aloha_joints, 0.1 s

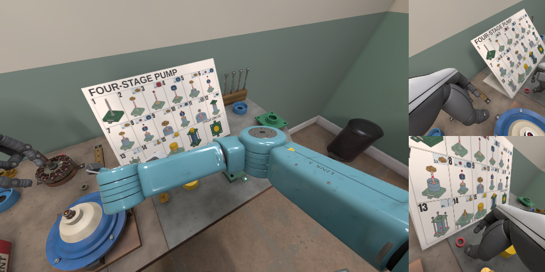R joints 80 -6 -90 98 31 -114 142, 462 85 53, 23 25 -94, 74 -67 1, 18, tips 15 24 124, 15 70 125, 6 43 75. L joints 19 134 -19 136 112 -14 40, 419 300 202, 0 -34 -94, -100 0 0, 19, tips 15 -23 124, 15 -70 125, 7 -43 74. Torso joints 227. Base. Camera 181 -16 482, 68 -14 -72, -20 -98 0
[0.331, 2.336, -0.331, 2.381, 1.953, -0.240, 0.694, 0.20, 0.015, -0.023, 0.124, 0.015, -0.070, 0.125, 0.007, -0.043, 0.074, 1.397, -0.106, -1.573, 1.710, 0.535, -1.993, 2.478, 0.19, 0.015, 0.024, 0.124, 0.015, 0.070, 0.125, 0.006, 0.043, 0.075, 0.227, 0.000, 0.000, 0.000]

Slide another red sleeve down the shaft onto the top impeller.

[0.331, 2.335, -0.330, 2.381, 1.953, -0.240, 0.694, 0.20, 0.014, -0.022, 0.124, 0.015, -0.070, 0.125, 0.007, -0.043, 0.074, 1.393, -0.108, -1.576, 1.700, 0.530, -1.983, 2.475, 0.19, 0.015, 0.023, 0.124, 0.015, 0.070, 0.125, 0.006, 0.044, 0.075, 0.227, 0.000, 0.000, 0.000]
